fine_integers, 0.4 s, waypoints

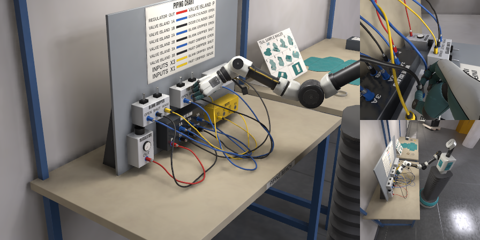R 740 -136 214, 73 -23 -64, 26 96 -5, 3, tips 18 33 106, 18 58 107, 6 44 66, -10 42 59, -21 40 53. Base. Camera 149 1696 963, 31 -86 -40, -94 -34 -1
74037,-13643,21421,2774,22571,-1957,282,1821,3344,10608,1831,5833,10745,616,4420,6578,-965,4215,5878,-2120,4047,5320,0,0,0

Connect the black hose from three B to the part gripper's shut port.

74532,-13854,21537,2383,22612,-1763,0,1978,5236,9524,2234,4101,9644,616,4520,6378,-1065,4315,5678,-2130,4173,5089,8,-27,1
